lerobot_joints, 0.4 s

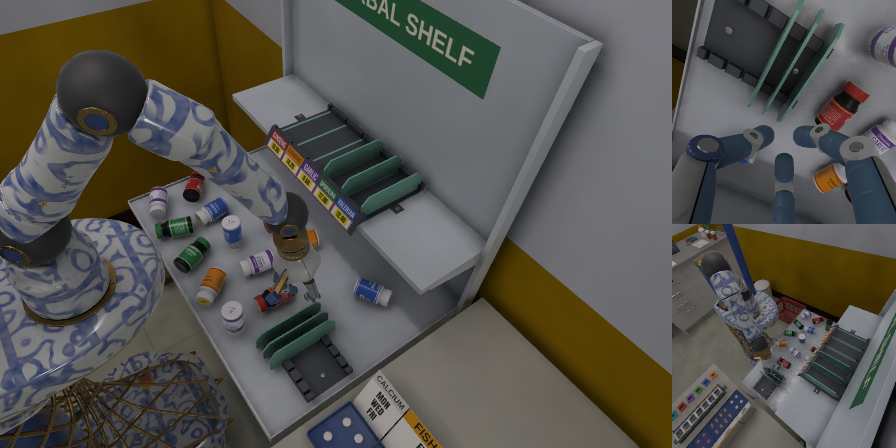R joints 42 31 14 118 -7 26 -114, 438 -207 897, 13 0 -99, 0 100 0, 21, tips 0 -19 146, 15 9 146, -16 10 147. Torso joints 568. Base. Camera 142 -658 1728, 42 50 -76, 81 -59 5
{"j1.pos": 42.5, "j2.pos": 30.8, "j3.pos": 13.8, "j4.pos": 117.9, "j5.pos": -7.4, "j6.pos": 25.9, "j7.pos": -114.5, "grip.pos": 15, "thumb_x.pos": 0.0, "thumb_y.pos": -18.7, "thumb_z.pos": 146.5, "index_x.pos": 15.4, "index_y.pos": 9.4, "index_z.pos": 146.2, "middle_x.pos": -15.9, "middle_y.pos": 9.5, "middle_z.pos": 146.7, "t1.pos": 568.2, "forward.pos": 0.0, "left.pos": 0.0, "turn_left.pos": 0.0}

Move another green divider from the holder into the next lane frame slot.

{"j1.pos": 49.9, "j2.pos": 39.1, "j3.pos": 12.1, "j4.pos": 119.0, "j5.pos": -10.6, "j6.pos": 17.5, "j7.pos": -120.8, "grip.pos": 15, "thumb_x.pos": 0.0, "thumb_y.pos": -18.6, "thumb_z.pos": 146.4, "index_x.pos": 15.1, "index_y.pos": 9.1, "index_z.pos": 146.0, "middle_x.pos": -15.2, "middle_y.pos": 9.2, "middle_z.pos": 146.8, "t1.pos": 568.3, "forward.pos": 0.2, "left.pos": 0.0, "turn_left.pos": 0.0}
